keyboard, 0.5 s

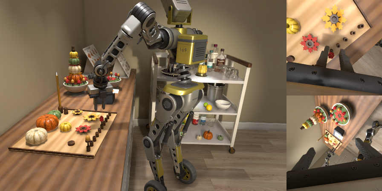R -76 125 1757, -45 65 -62, 65 71 28, 110. L -202 406 935, -10 98 17, 86 0 50, 29. Base. Camera 520, 1 34 94, 100 -4 0

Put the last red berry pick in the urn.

L> d11 f8 s25
